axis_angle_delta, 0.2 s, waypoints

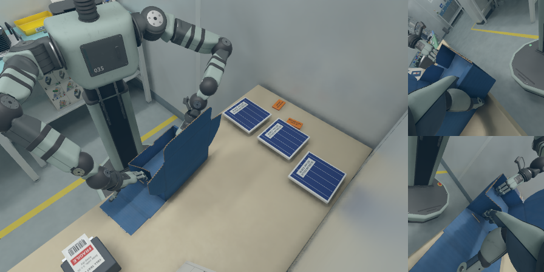R 442 -130 829, 5 -13 -99, -27 95 -14, 81, tips 13 -31 89, 18 110 90, 3 111 91, -11 111 88. L 350 175 816, -2 16 -99, -18 97 16, 5, tips 13 -39 105, 17 -58 103, 3 -56 104, -11 -56 101. Base. Camera 991 -182 1710, -53 37 -76, 56 83 2

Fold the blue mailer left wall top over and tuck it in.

right position: 0.7 -2.9 0.6; rotation: 0.13 0.03 -0.99 7.6; thumb: 0.0 0.0 0.0; index: 0.0 0.0 0.0; middle: 0.0 0.0 0.0; ring: 0.0 0.0 0.0
left position: -0.4 0.3 -1.0; rotation: 0.92 0.37 -0.11 1.4; gripper: 0.0; thumb: 0.1 -1.4 -0.6; index: 0.0 0.0 0.1; middle: 0.0 0.2 -0.1; ring: 0.0 0.1 0.0
base: 0.0 0.0 0.0
